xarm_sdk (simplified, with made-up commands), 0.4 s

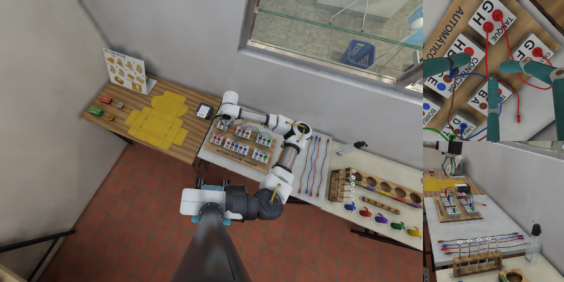R 508 -61 235, 0 0 -100, 99 -14 0, 34, tips 0 -40 200, 14 8 199, -13 7 200. Base. Camera 35 -2 1156, 36 3 -93, 8 -100 0
arm.set_servo_cartesian([507.6, -60.6, 235.4, -179.9, 0.2, 81.7])
arm.set_gripper_position(167)
arm.move_thumb(0.0, -40.1, 199.8)
arm.move_index(13.6, 7.7, 199.4)
arm.move_middle(-13.4, 7.1, 199.7)
base.move(0.0, 0.0, 0.0)

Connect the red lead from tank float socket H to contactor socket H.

arm.set_servo_cartesian([574.1, -139.8, 235.7, -179.3, 0.0, 115.5])
arm.set_gripper_position(166)
arm.move_thumb(0.0, -39.8, 199.4)
arm.move_index(13.0, 7.1, 199.5)
arm.move_middle(-13.2, 7.0, 200.4)
base.move(0.0, -0.1, 0.0)
